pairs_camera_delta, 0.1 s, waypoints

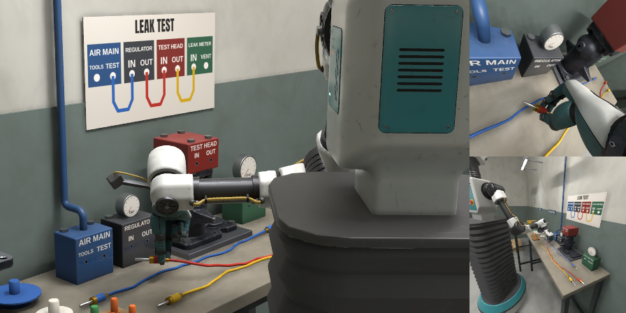R -149 205 1587, -2 99 12, -1 -12 99, 7, tips 15 33 125, 24 55 127, 6 54 125, -10 42 56, -22 41 51. Base. Camera 1411, 1 -97 -22

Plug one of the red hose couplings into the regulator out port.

position x=+5 y=-3 z=+13 rotation rx=-2.2 ry=+9.1 rz=+2.6 grip=-7 thumb thumb_x=+8 thumb_y=+50 thumb_z=-30 index index_x=-7 index_y=-27 index_z=-15 middle middle_x=-1 middle_y=-22 middle_z=-14 ring ring_x=+1 ring_y=-1 ring_z=+0 little little_x=+1 little_y=-1 little_z=+1 | base forward=+0 left=+1 turn_left=+0.0
